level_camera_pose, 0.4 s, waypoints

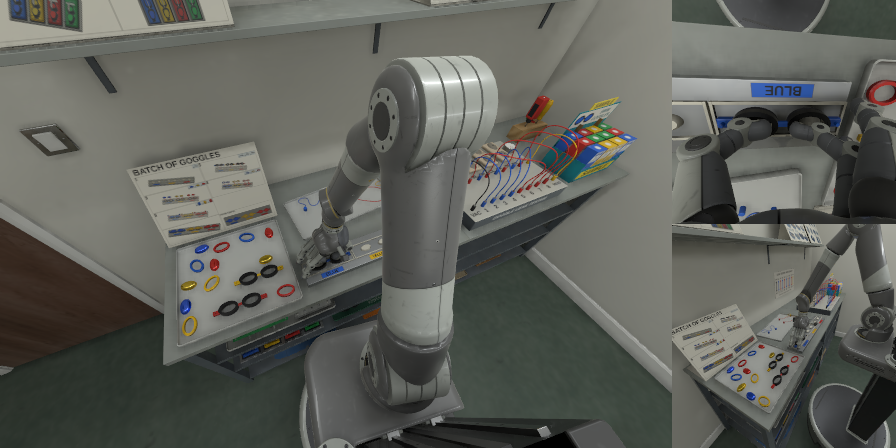R -29 732 426, -11 99 -5, -92 -12 -39, 21, tips 0 -27 158, 30 94 176, 0 17 160, -30 94 176. Base. Camera 1593, 0 78 62, 100 0 0
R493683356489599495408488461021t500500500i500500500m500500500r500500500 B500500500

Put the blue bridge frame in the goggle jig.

R493684356489599495408488461025t500498500m500503500
